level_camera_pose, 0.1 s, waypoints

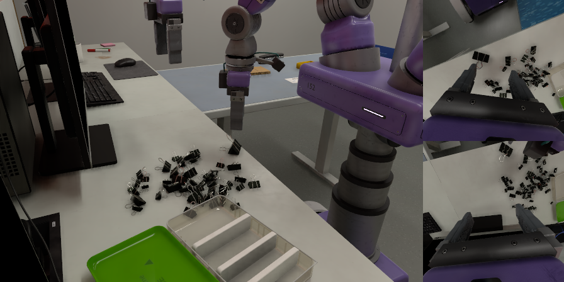R -103 167 786, 0 100 0, 41 0 -91, 94. L 65 311 734, 0 100 0, -13 0 -99, 72. Camera 424, 0 45 89, 100 0 0
R474542447500600500541500409094 L516578433500600500487500401072

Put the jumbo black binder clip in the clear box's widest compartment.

L516583442500600500480500402072
